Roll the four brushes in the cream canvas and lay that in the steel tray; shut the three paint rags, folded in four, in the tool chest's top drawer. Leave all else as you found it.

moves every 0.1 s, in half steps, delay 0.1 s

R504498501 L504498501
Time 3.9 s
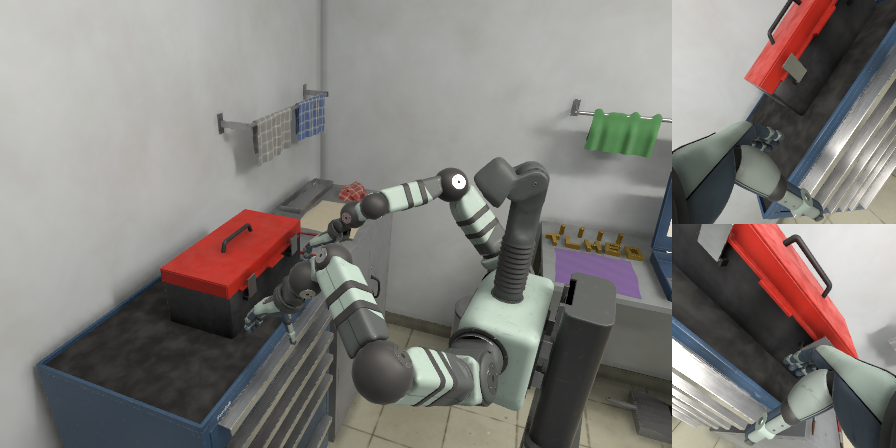C526 R490668531500600500414500551081t513490603i518589604m503590605r489590602e578607532 L468661447500600500587500450080t513510603i518411604m503411605r489410602e519622378

E492499
E470495
E440491
E406485
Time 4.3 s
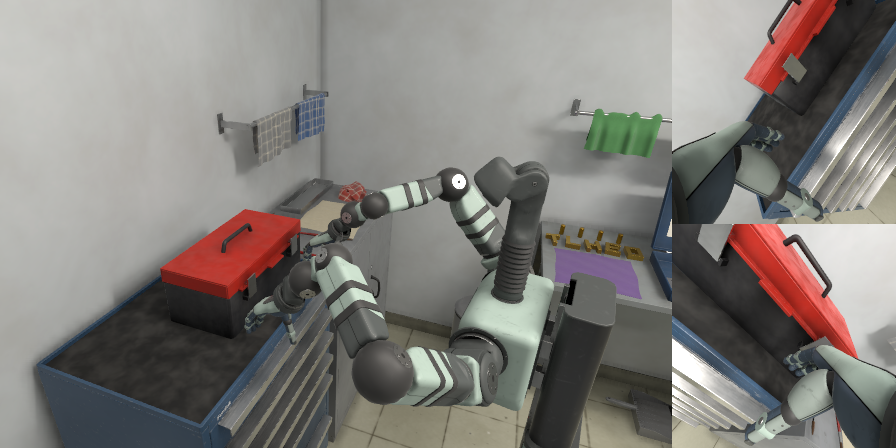C526 R490668531500600500414500551081t513490603i518589604m503590605r489590602e578607532 L468661447500600500587500450080t513510603i518411604m503411605r489410602e519622378

E378481
L503498501 E358478
R503500501 E349477
E351477
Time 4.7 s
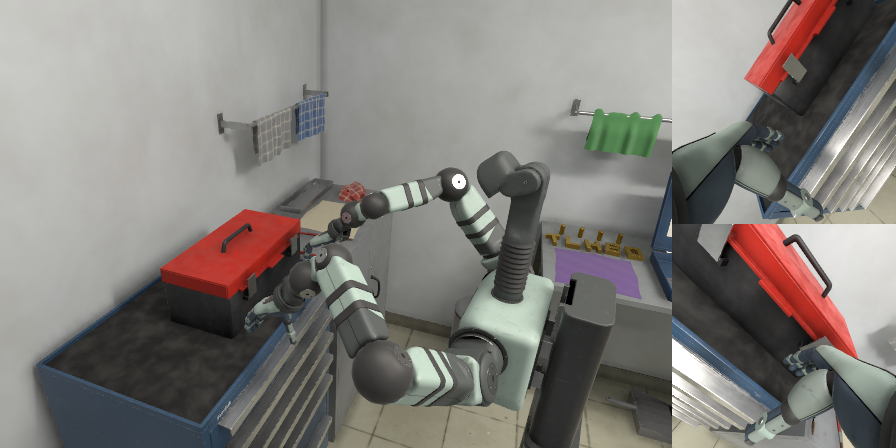C526 R490668531500600500414500551081t513490603i518589604m503590605r489590602e578607532 L468661447500600500587500450080t513510603i518411604m503411605r489410602e519622378

E364479
E387482
E419487
hold
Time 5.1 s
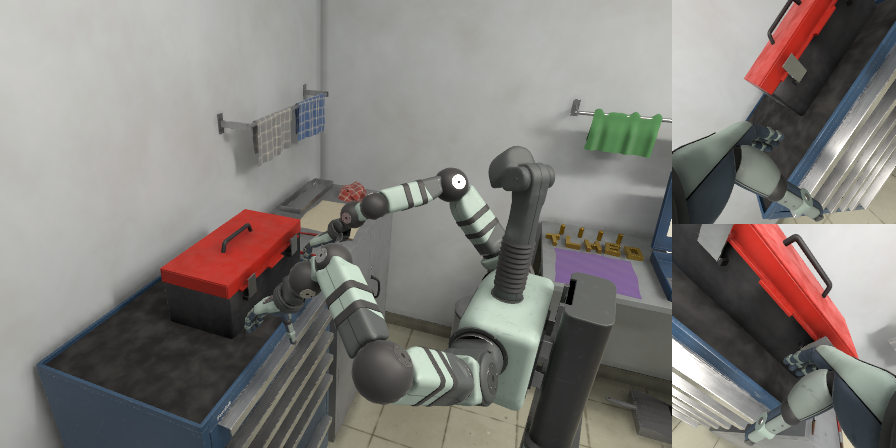C526 R490668531500600500414500551081t513490603i518589604m503590605r489590602e578607532 L468661447500600500587500450080t513510603i518411604m503411605r489410602e519622378

hold
hold
hold
hold
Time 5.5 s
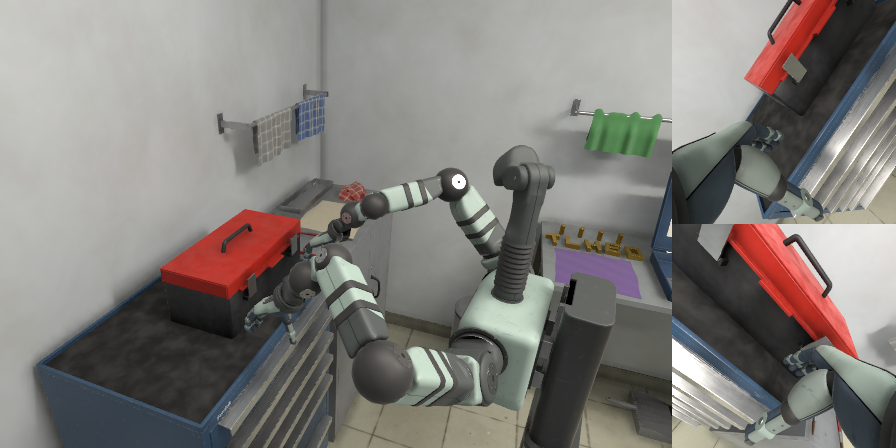C526 R490668531500600500414500551081t513490603i518589604m503590605r489590602e578607532 L468661447500600500587500450080t513510603i518411604m503411605r489410602e519622378

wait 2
E496499
E476492
E445481
E415469
E399463
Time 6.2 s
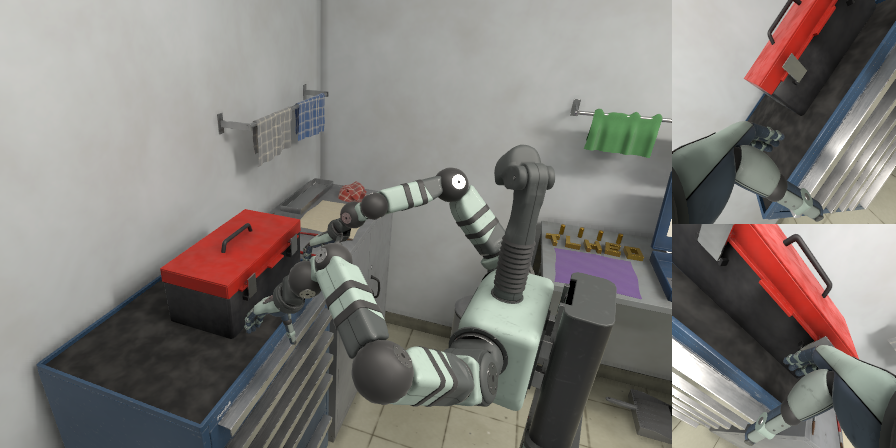C526 R490668531500600500414500551081t513490603i518589604m503590605r489590602e578607532 L468661447500600500587500450080t513510603i518411604m503411605r489410602e519622378

E403465
E427474
hold
hold
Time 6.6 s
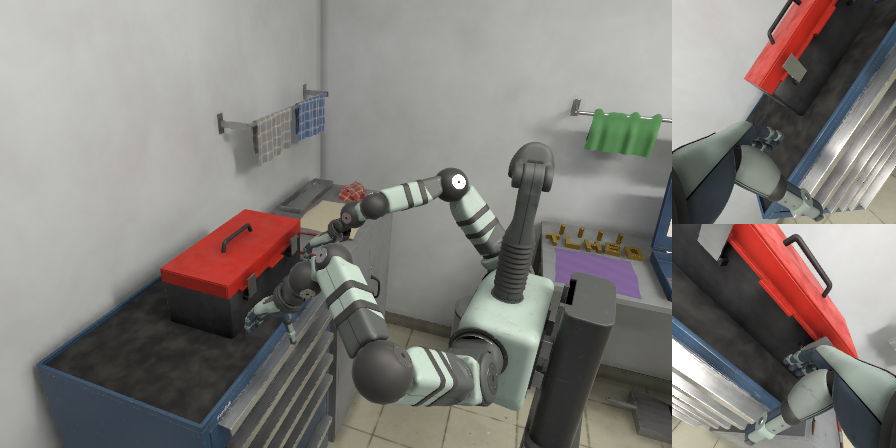C526 R490668531500600500414500551081t513490603i518589604m503590605r489590602e578607532 L468661447500600500587500450080t513510603i518411604m503411605r489410602e519622378

hold
hold
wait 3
E504500
E516500
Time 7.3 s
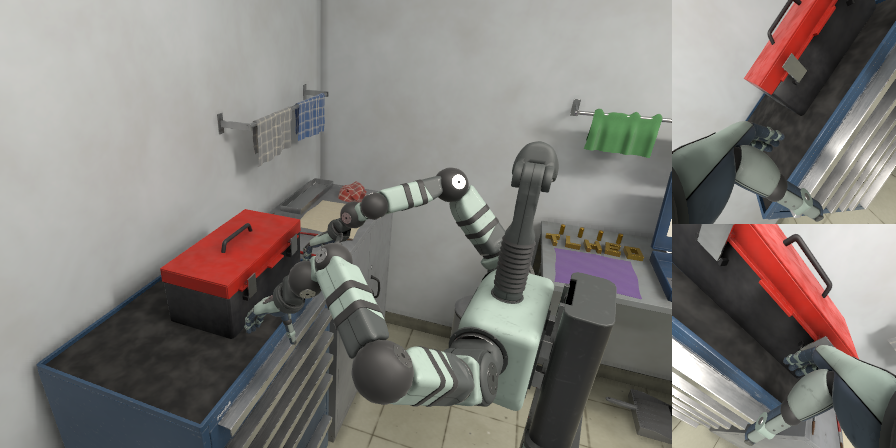C526 R490668531500600500414500551081t513490603i518589604m503590605r489590602e578607532 L468661447500600500587500450080t513510603i518411604m503411605r489410602e519622378

E535501
E558502
E580503
E602503
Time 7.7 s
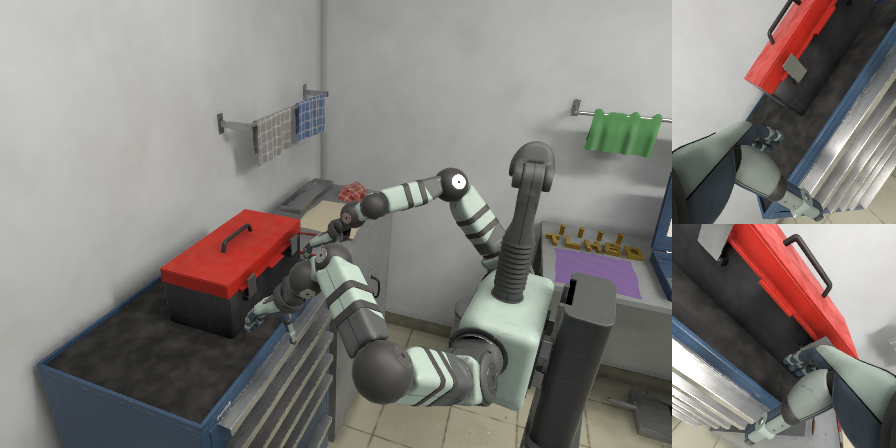C526 R490668531500600500414500551081t513490603i518589604m503590605r489590602e578607532 L468661447500600500587500450080t513510603i518411604m503411605r489410602e519622378

E622504
E640505
E655505
E668506
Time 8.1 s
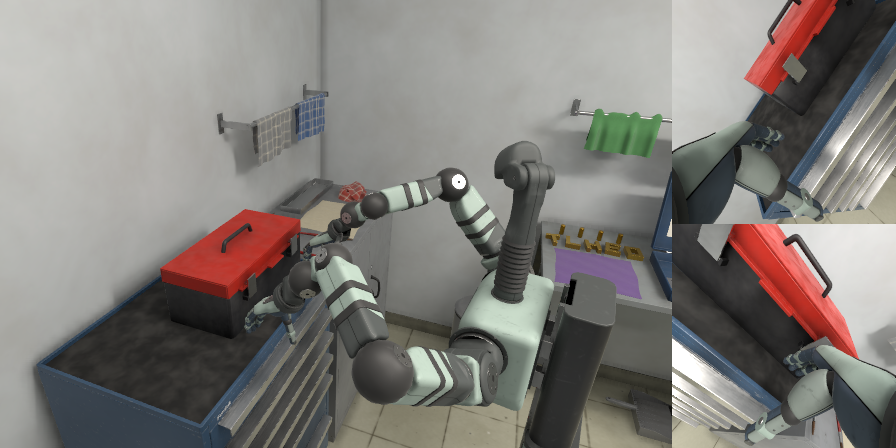C526 R490668531500600500414500551081t513490603i518589604m503590605r489590602e578607532 L468661447500600500587500450080t513510603i518411604m503411605r489410602e519622378

E677506
E683506
E685506
R503498500 E684506
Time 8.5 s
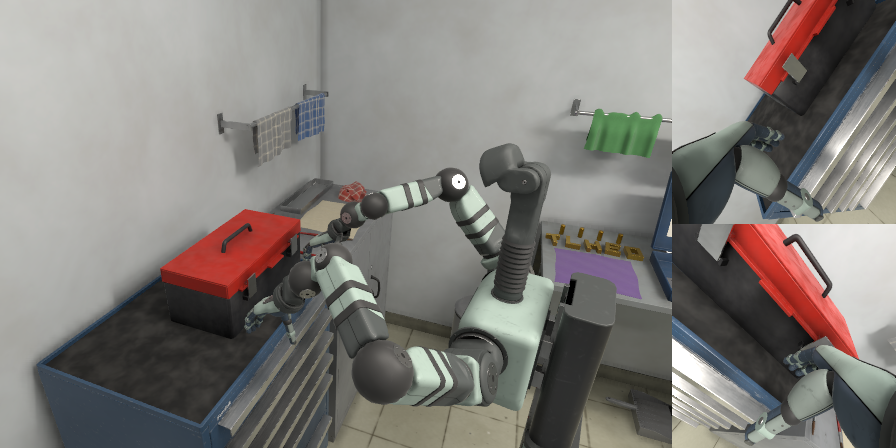C526 R490668531500600500414500551081t513490603i518589604m503590605r489590602e578607532 L468661447500600500587500450080t513510603i518411604m503411605r489410602e519622378

E680506
E673506
E662505
E648505
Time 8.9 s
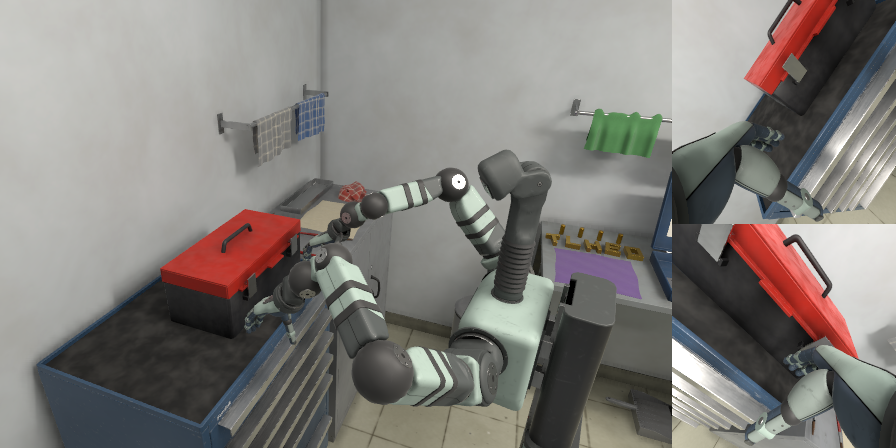C526 R490668531500600500414500551081t513490603i518589604m503590605r489590602e578607532 L468661447500600500587500450080t513510603i518411604m503411605r489410602e519622378

E631504
E612504
E591503
E568502
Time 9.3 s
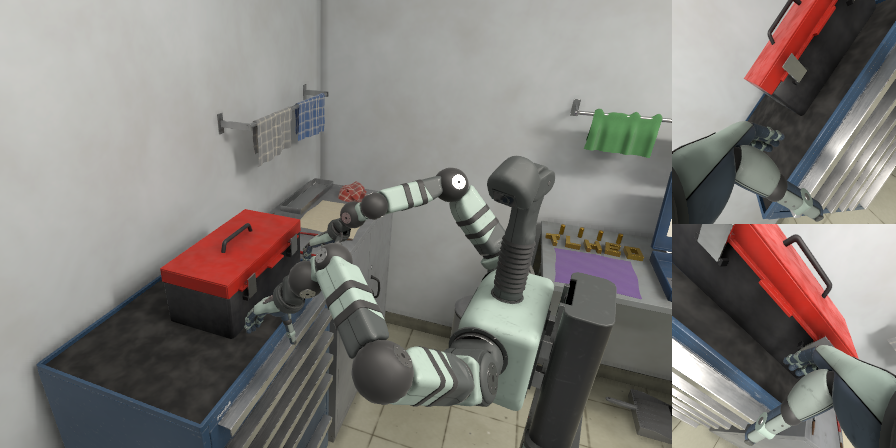C526 R490668531500600500414500551081t513490603i518589604m503590605r489590602e578607532 L468661447500600500587500450080t513510603i518411604m503411605r489410602e519622378

E544501
hold
hold
hold
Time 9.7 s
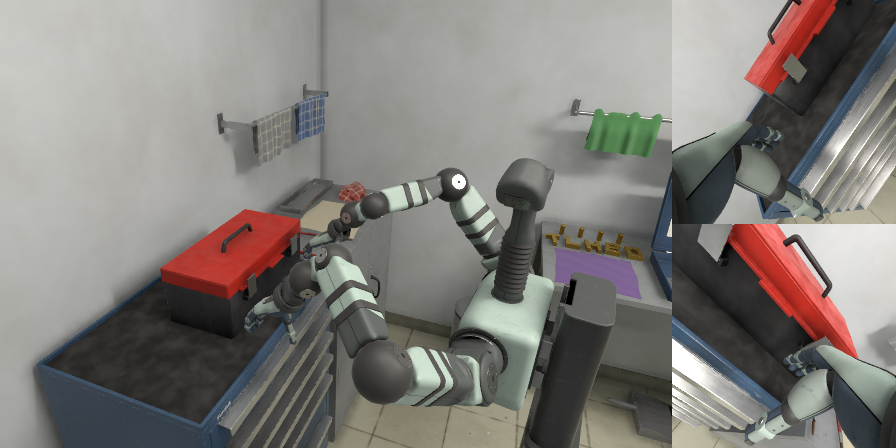C526 R490668531500600500414500551081t513490603i518589604m503590605r489590602e578607532 L468661447500600500587500450080t513510603i518411604m503411605r489410602e519622378

hold
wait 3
E495501
E479503
E454506
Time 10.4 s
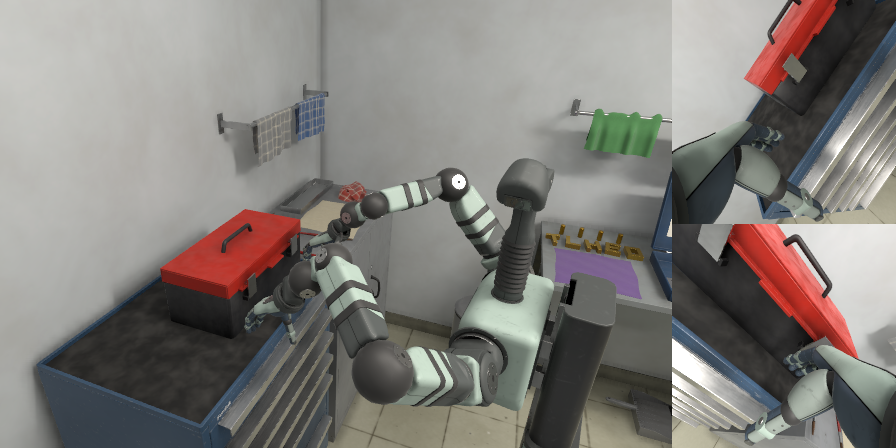C526 R490668531500600500414500551081t513490603i518589604m503590605r489590602e578607532 L468661447500600500587500450080t513510603i518411604m503411605r489410602e519622378

E425510
E398513
E373516
E353519
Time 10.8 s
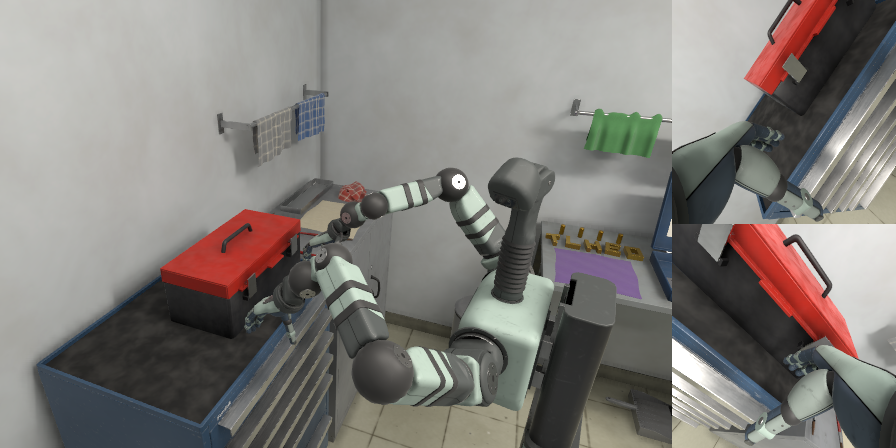C526 R490668531500600500414500551081t513490603i518589604m503590605r489590602e578607532 L468661447500600500587500450080t513510603i518411604m503411605r489410602e519622378

E339521
E331522
E329522
E334521
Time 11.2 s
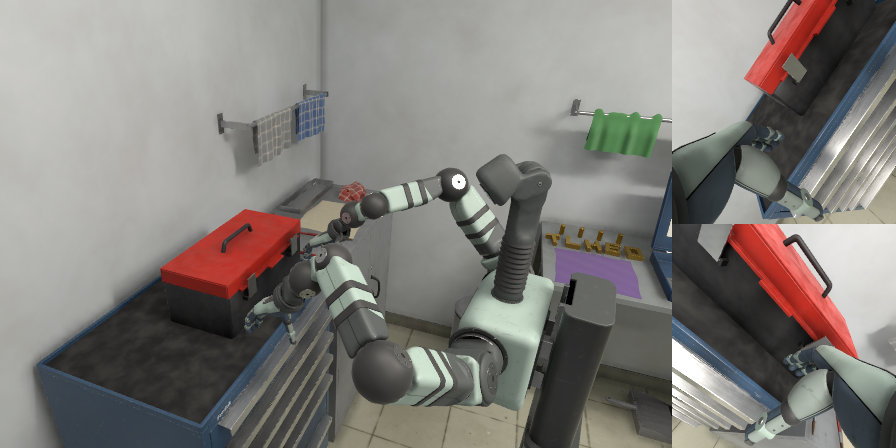C526 R490668531500600500414500551081t513490603i518589604m503590605r489590602e578607532 L468661447500600500587500450080t513510603i518411604m503411605r489410602e519622378

E345520
E362517
E385515
E412511
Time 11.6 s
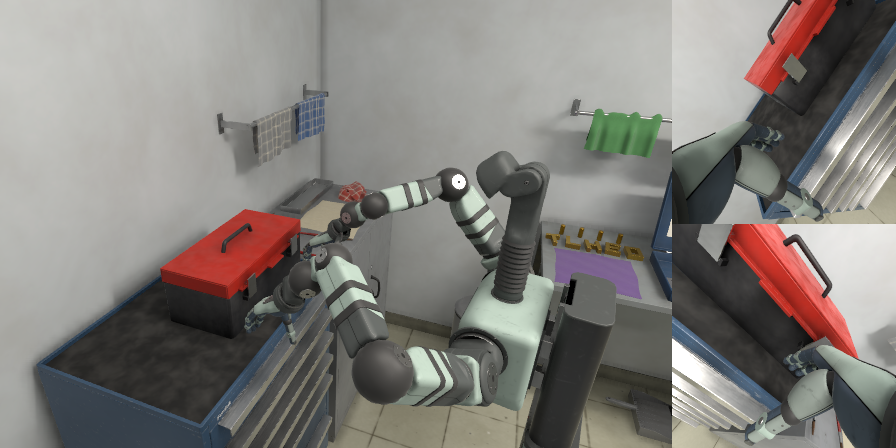C526 R490668531500600500414500551081t513490603i518589604m503590605r489590602e578607532 L468661447500600500587500450080t513510603i518411604m503411605r489410602e519622378

E443507
hold
hold
hold
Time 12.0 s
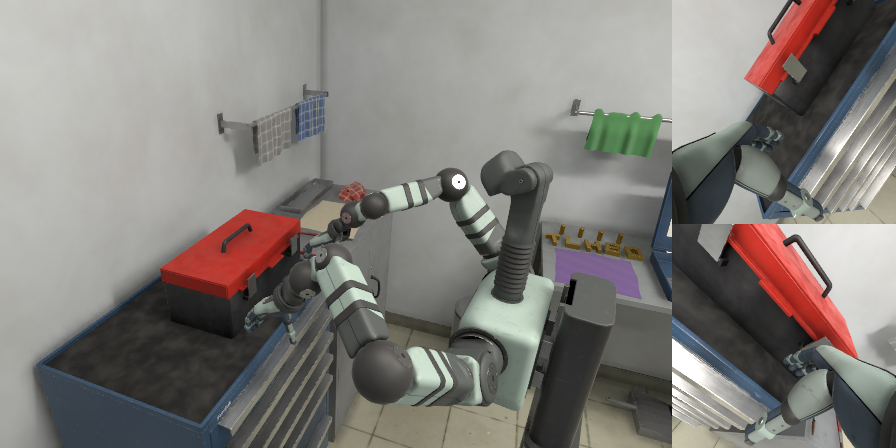C526 R490668531500600500414500551081t513490603i518589604m503590605r489590602e578607532 L468661447500600500587500450080t513510603i518411604m503411605r489410602e519622378

hold
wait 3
R504496501 L503496499
R504486501e497490501 L503486499e499488502
R503472499e497476501 L504472501e499474502
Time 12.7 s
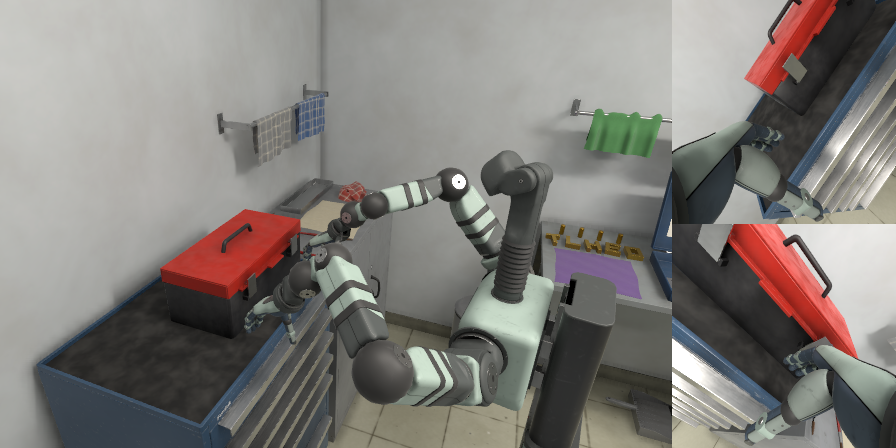C526 R490667531500600500414500551081t513490603i518589604m503590605r489590602e578607532 L468660447500600500587500450080t513510603i518411604m503411605r489410602e519622378

R502462501e496464499 L503460502e498462503
R504452501e497458498 L503452502e499456504
R504446501e499456497 L503446499e501452506
R504450501e499458497 L503450499e501456503
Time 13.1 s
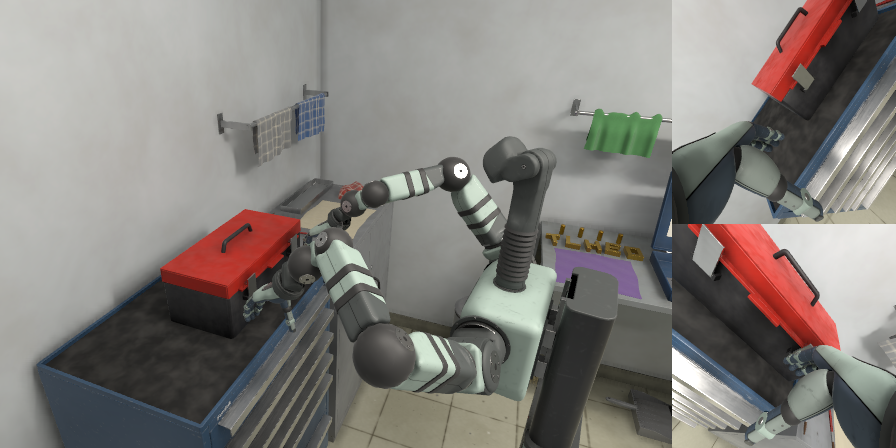C526 R490658531500600500414500551081t513490603i518589604m503590605r489590602e578599532 L468651447500600500587500450080t513510603i518411604m503411605r489410602e519615378

R502456501e497460498 L504456501e498458503
R502460501e496462499 L503458502e498458503
R503460502e497462501 L502458501e499458502
R504458501e497460501 L503458499e499460502
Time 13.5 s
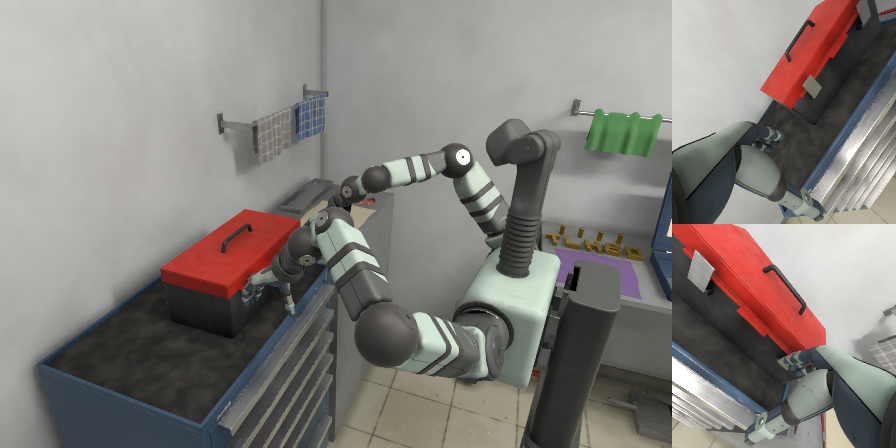C526 R490648531500600500414500551081t513490603i518589604m503590605r489590602e578588532 L468641447500600500587500450080t513510603i518411604m503411605r489410602e520603379

R504458501e497460501 L504458501e497460501
R504456501e496460499 L504456501e499458502
R502456501e496460499 L504456501e499458502
R502458501e496460499 L503458502e499458502
